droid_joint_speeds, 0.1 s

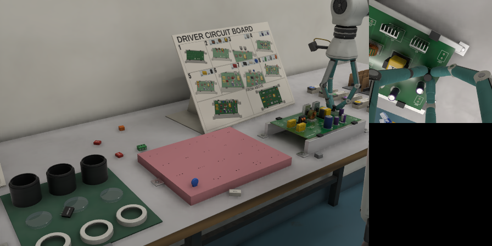R joints 90 115 -101 81 -86 76 -96, 205 -738 57, 1 1 -100, -49 -87 -1, 8, tips 0 -12 199, 6 3 197, -11 7 199. Torso joints 348. Base. Camera 47 425 457, 46 -80 -38, -87 -50 0

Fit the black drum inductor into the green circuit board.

[-0.04, -0.08, -0.01, -0.05, -0.03, 0.04, 0.04, 1.00, 0.000, 0.000, 0.000, 0.000, 0.000, 0.000, 0.000, 0.000, 0.000, 0.000, 0.000, 0.000, 0.00]
